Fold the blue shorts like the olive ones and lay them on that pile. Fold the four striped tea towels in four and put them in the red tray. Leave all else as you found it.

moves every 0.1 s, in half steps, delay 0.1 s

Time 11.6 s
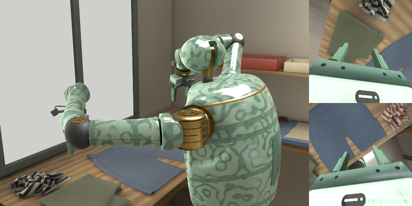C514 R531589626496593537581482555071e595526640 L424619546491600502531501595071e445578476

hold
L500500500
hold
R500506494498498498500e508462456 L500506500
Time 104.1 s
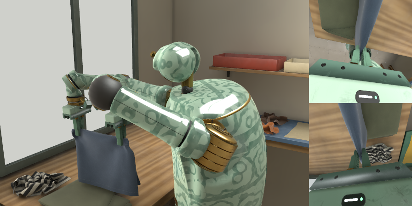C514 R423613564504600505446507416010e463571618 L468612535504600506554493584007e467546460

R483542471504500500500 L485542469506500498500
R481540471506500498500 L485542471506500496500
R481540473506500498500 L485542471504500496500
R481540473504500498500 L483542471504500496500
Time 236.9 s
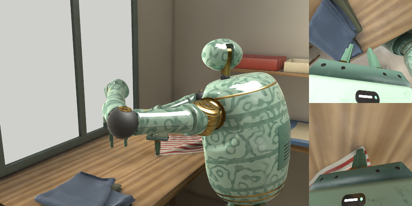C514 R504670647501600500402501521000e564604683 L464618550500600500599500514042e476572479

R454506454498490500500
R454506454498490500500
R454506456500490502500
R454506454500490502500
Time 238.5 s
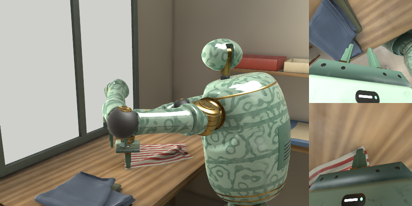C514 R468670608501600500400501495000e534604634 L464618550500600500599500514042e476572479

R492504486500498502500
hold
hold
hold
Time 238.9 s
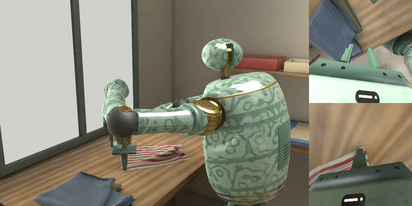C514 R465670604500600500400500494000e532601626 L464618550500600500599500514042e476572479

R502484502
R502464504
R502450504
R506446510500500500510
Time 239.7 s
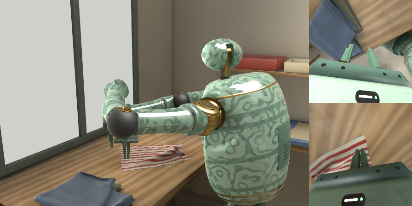C514 R468657612499600500400500493004e534597642 L464618550500600500599500514042e476572479

R531464583
R531462585500498498505
R531462587
R529462587500498500504
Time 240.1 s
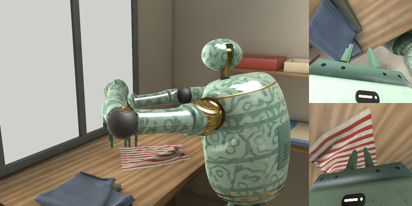C514 R474649629500600500400500492020e540592659 L464618550500600500599500514042e476572479

R529464585500498500500
R531464585500496498505
R531464583
R529462583500498500505
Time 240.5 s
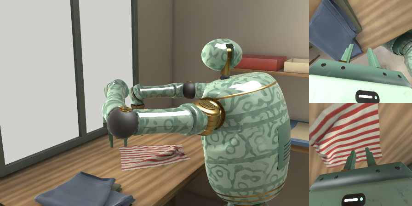C514 R480642648500600500401500490029e549589672 L464618550500600500599500514042e476572479

R529462583500498500500
R529462585500498498505
R529464583
R529464583502498500505
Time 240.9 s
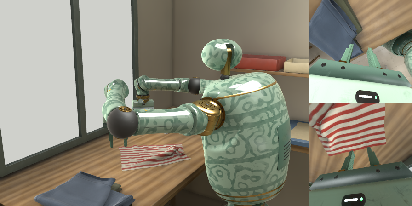C514 R487634666500600499401500488039e557585681 L464618550500600500599500514042e476572479

R531462583
R529464577500498500500
R518476549
R507492518
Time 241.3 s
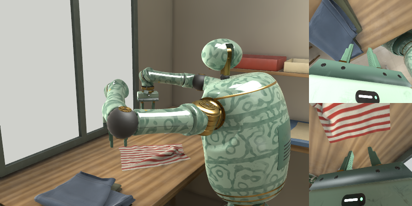C514 R493626683500600500401500487044e564581687 L464618550500600500599500514042e476572479

hold
hold
L521504535500496500500
L543510573500492500500
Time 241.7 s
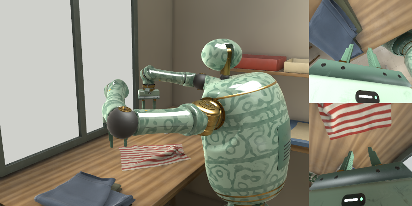C514 R494625685500600499401500487044e565581687 L464618550500600500599500514042e476572479

L553512590500490500500
L553512590500490500500
L553512588502490500500
L553512588502490500500
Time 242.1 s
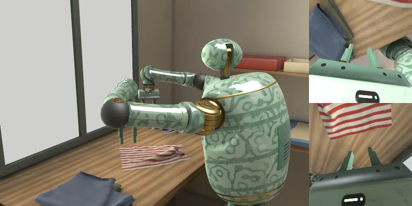C514 R494625685500600500401500487044e565581687 L474620567500600499598500520042e468568495

L555512590502490500500
L553512590502490500500
L553512588502490500500
L553512588502490500500
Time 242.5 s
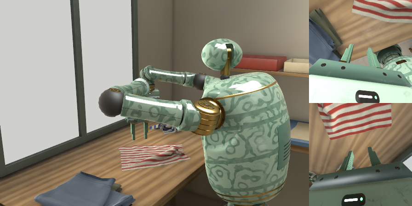C514 R494625685500600500401500487044e565581687 L485623586500600500596500527042e464565516

L553512590502490500500
L553512588500490500500
L553512588500490500500
L549510582502492500500
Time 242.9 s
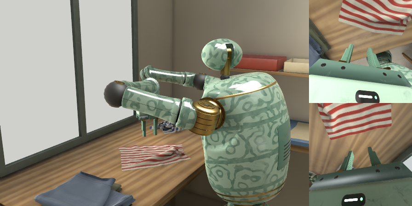C514 R494625685500600500401500487044e565581687 L496626604500600499594500534042e467563539

L532506555
L513502522502498500500
hold
hold
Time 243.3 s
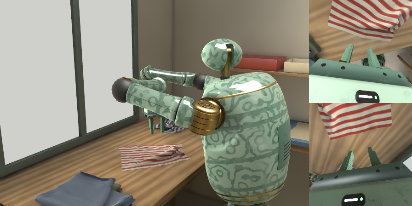C514 R494625685500600500401500487044e565581687 L503628616500600499592500538042e471563552

hold
hold
R502534492 L502530500
R503572482 L504562500
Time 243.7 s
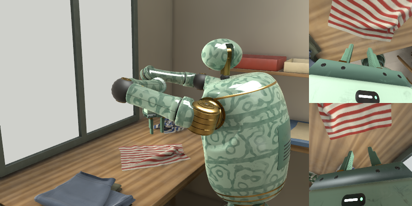C514 R494626685500600500401500487044e565581687 L503628616500600500592500538042e471563551

R505590478500502500500 L504580502
R505586478500502500497 L504578502
R505584476 L506576502502500500500
R503588476 L506578502
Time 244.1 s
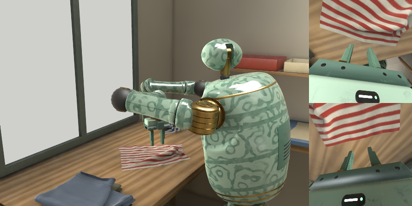C514 R494644681501600500401501488041e566591687 L503645616500600499592500538042e470573554

R503588478 L504578502
R503580480500502502500 L504570502
R504550486 L504544500
hold
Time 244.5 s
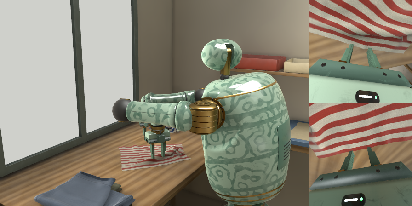C514 R495662676500600500401500489041e566601685 L504660617500600500592500538042e470584556

R502498498500500500500
L502498500
R500500500 L502500500
R500510500 L502510500
R500520498 L502520500
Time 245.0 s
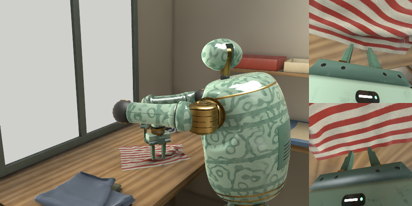C514 R495663676500600500401500489041e567603685 L504661617500600500592500538042e471585556

R500526498 L500526500
R500526500 L500526498
R502524500 L500526498
R502522500 L502524498
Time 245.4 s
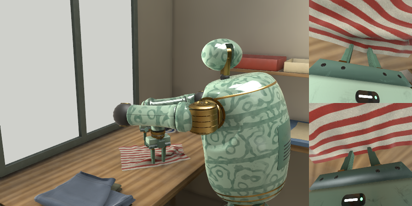C514 R495668676500600500401500489041e566605684 L504666617500600500592500538042e471589556

R502516500 L502516500
L500506500500500500497
L500506500500500498508
hold
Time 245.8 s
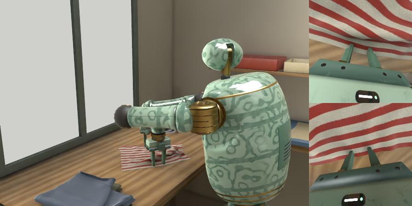C514 R495670676500600500401500489042e566607683 L504669617500600500592500538040e472591557

hold
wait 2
R500508500500500500493 L500506500500500500494
hold
hold
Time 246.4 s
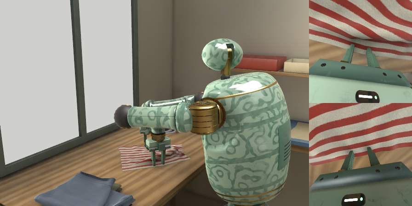C514 R495670676501600500401501489035e566607683 L504669617499600500592501538035e471591557

L500506500500500498500
R502508500500500500494 L500506500500500498494
hold
hold
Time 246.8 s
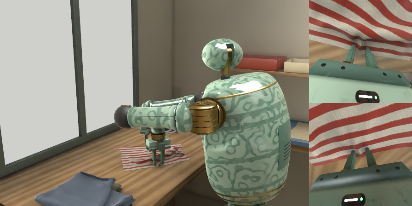C514 R495670676500600500401500489030e566607683 L504669617500600500592500538029e471591557

hold
R502508500500500500494 L500506498500500500495
hold
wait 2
R500508500498500500495 L502506500500500498493
